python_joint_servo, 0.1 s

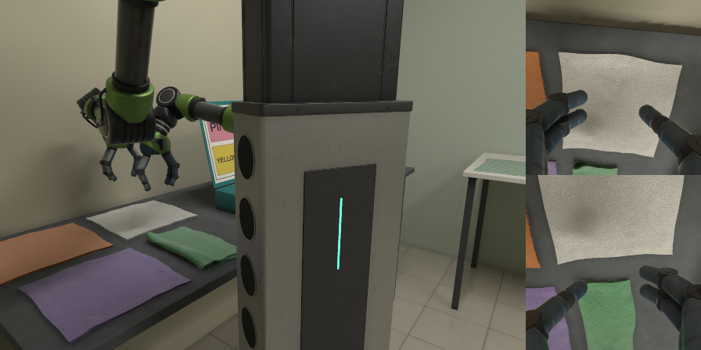R joints -40 23 77 38 -90 107, 452 182 138, 0 -1 -100, 46 -89 2, 56, tips 0 -37 145, 12 36 147, -12 36 146. L joints 12 23 78 37 -89 109, 625 272 136, -1 2 -100, 46 -89 -2, 56, tips 0 37 145, 12 -36 146, -12 -36 146. Torso joints 704. Base. Camera -583 299 399, 89 -38 -23, -40 -92 0
right.servo_j([-0.707, 0.409, 1.348, 0.662, -1.574, 1.864])
right.gripper.move(0.056)
right.move_thumb(0.000, -0.037, 0.145)
right.move_index(0.012, 0.036, 0.147)
right.move_middle(-0.012, 0.036, 0.146)
left.servo_j([0.210, 0.398, 1.362, 0.650, -1.550, 1.899])
left.gripper.move(0.056)
left.move_thumb(0.000, 0.037, 0.145)
left.move_index(0.012, -0.036, 0.146)
left.move_middle(-0.012, -0.036, 0.146)
torso.move(0.704)
base.move(0.000, 0.000, 0.000)

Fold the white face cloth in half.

right.servo_j([-0.704, 0.419, 1.310, 0.662, -1.554, 1.845])
right.move_index(0.012, 0.037, 0.146)
right.move_middle(-0.012, 0.037, 0.146)
left.servo_j([0.212, 0.406, 1.329, 0.651, -1.531, 1.882])
